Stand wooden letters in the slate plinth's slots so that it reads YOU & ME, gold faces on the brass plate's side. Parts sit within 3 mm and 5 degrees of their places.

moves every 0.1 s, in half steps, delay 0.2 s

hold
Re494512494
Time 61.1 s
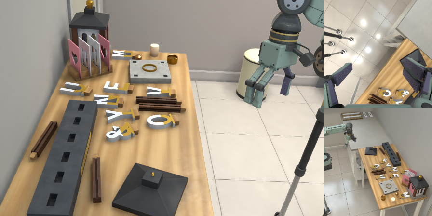C534 R576609430498599486421490440120e661575420

Re486532484
Re478544480
Re480538484
hold
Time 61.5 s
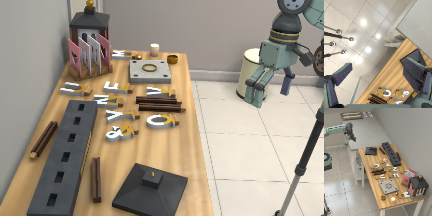C534 R576609430498599486421490440120e659580417

hold
B501500500
B508502500
B521505500
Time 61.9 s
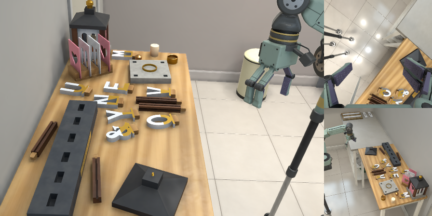C534 R576609430498599486421490440120e657583416

B536509500
B548512500
B556514500
B561516501
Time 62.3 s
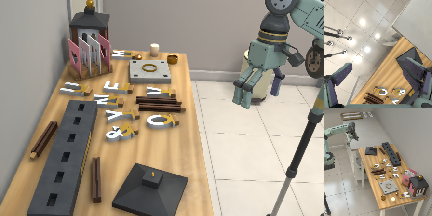C534 R560609425498599486421490440120e645583413

B560516501
B556514500
B550512500
B539509500
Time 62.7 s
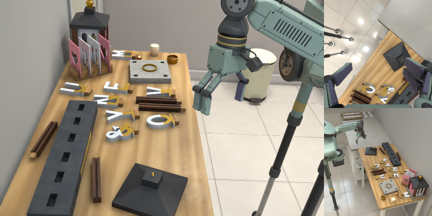C534 R536609418498599486421490440120e620583405

B525506500
hold
hold
hold
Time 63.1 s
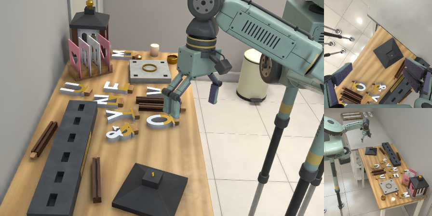C534 R526609415499599486421490440120e608582402

hold
hold
hold
hold
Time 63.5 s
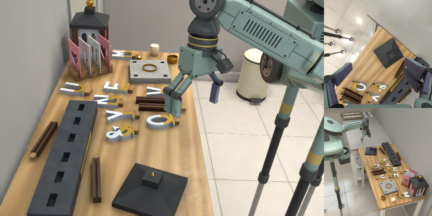C534 R527609415498599486421490440120e609583402

R496506512500498500460e502484506
R492516526500496498460e502468512
R488524542502490494460e486466512
R484530552504482490460e466476508
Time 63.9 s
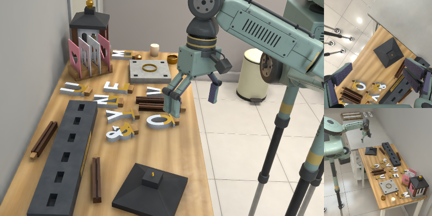C534 R526611418499599486422490439116e609579403

R482534556506474488461e448492502
R482532558506470486500e442500500
R484530556506468484500
R484530556504468484500
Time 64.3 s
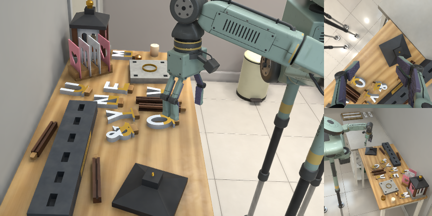C534 R523617429509599490433499426083e600576404

R484532556502468484500e438504506
R484532556502468484500e438506508
R484532556502468482500e438502512
R484530554500468482500e442494518
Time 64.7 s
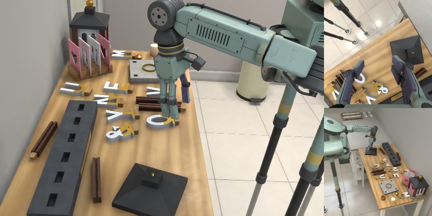C534 R520624441523597496452507412071e587576406

R484530554498468482500e440494520
R484530554498470482500e442498520
R484532556498470482500e440502522
R484530556496470480500e442506522
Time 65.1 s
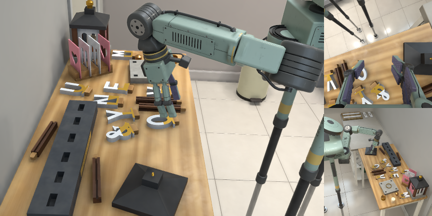C534 R516630452537593501475511404071e574575410

R484528554496472480500e442508524
R484528550496474482500e446508524
R488522538496480486500
R492516528496484490500
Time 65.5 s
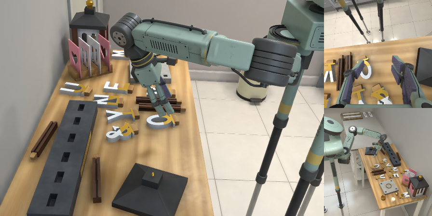C534 R513636463549587507497510401071e562577415

R496508514
hold
R500500500500500500500
hold
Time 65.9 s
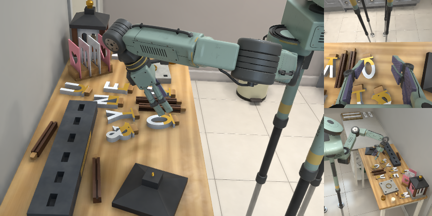C534 R512638467552585509504508400071e558578417

R500502502
R500510508500498498500
R498520516498494496500
R494532526496488492500
R494542536494484486500
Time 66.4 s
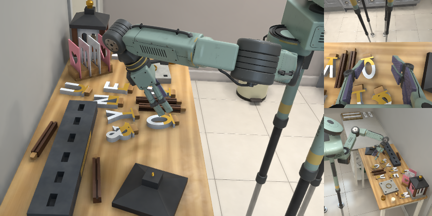C534 R512640468553584510505508400071e556579417

R494546540494480484500
R494546540494480484500e460524520
R494538532496486488500
R496526522498492494500
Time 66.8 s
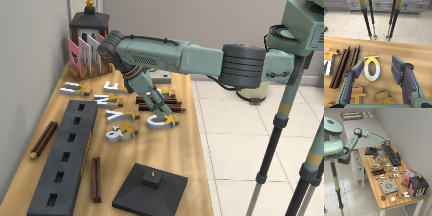C534 R510650477561578514520502402071e548584421

R498514512
hold
R500500500500500500500
hold
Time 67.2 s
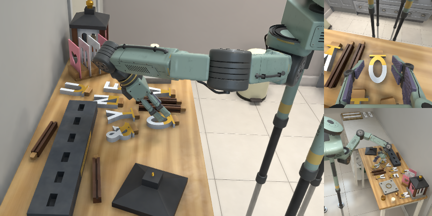C534 R510653480563577515523500403071e545586422

R500502500
R500514500
R500528500
R500534500
R500534500
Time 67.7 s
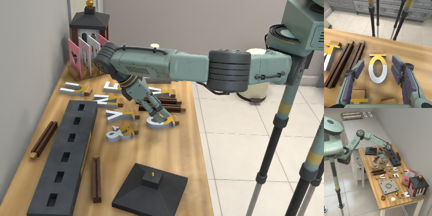C534 R510657480563576515523500403071e545588422

R500528500
R500518500500500500475e498502502
R500512500
hold
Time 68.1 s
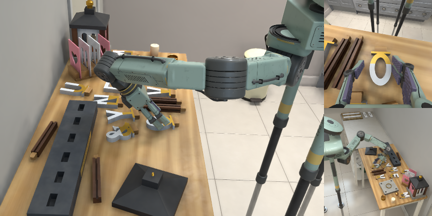C534 R510662479563576515523500403070e544591422

R500502502
hold
hold
hold
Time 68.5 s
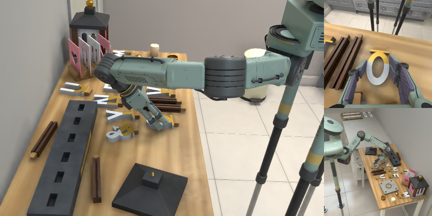C534 R510662479563576515523500403057e544591422

hold
hold
R500492500
R500480500
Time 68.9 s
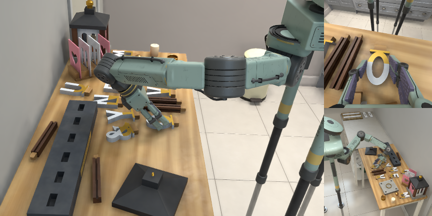C534 R510662479563576515523500403056e544591422

R500466500
R500460500
R500464500
R500470500
